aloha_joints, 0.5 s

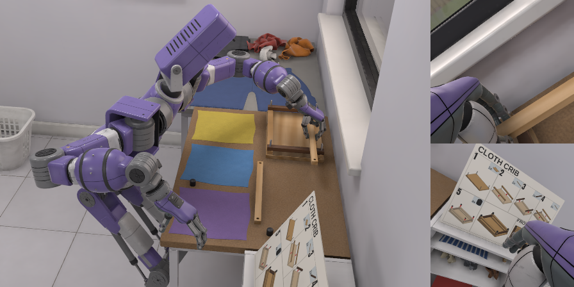R joints 118 119 -70 123 97 -66 6, 336 -466 203, 0 0 -100, 100 0 0, 96, tips 15 -12 123, 21 106 124, 4 106 125, -13 107 122. L joints 101 74 -69 113 54 -71 58, 542 340 106, 3 -1 -100, -96 -26 -3, 17, tips 15 -31 124, 24 -62 126, 7 -63 125, -10 -42 56. Torso joints 368. Base. Camera 766 -1519 1209, -27 80 -53, 94 33 3
[1.768, 1.288, -1.211, 1.974, 0.950, -1.232, 1.016, 0.17, 0.015, -0.031, 0.124, 0.024, -0.062, 0.126, 0.007, -0.063, 0.125, -0.010, -0.042, 0.056, 2.057, 2.074, -1.230, 2.145, 1.692, -1.160, 0.101, 1.00, 0.015, -0.012, 0.123, 0.021, 0.106, 0.124, 0.004, 0.106, 0.125, -0.013, 0.107, 0.122, 0.368, 0.000, 0.000, 0.000]

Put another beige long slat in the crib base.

[1.703, 1.470, -1.175, 1.809, 1.124, -1.017, 0.721, 0.02, 0.017, -0.051, 0.118, 0.022, -0.052, 0.123, 0.006, -0.053, 0.121, -0.010, -0.042, 0.056, 2.057, 2.074, -1.229, 2.146, 1.692, -1.161, 0.102, 1.00, 0.015, -0.012, 0.123, 0.021, 0.106, 0.124, 0.004, 0.106, 0.125, -0.013, 0.107, 0.122, 0.368, 0.000, 0.000, 0.000]
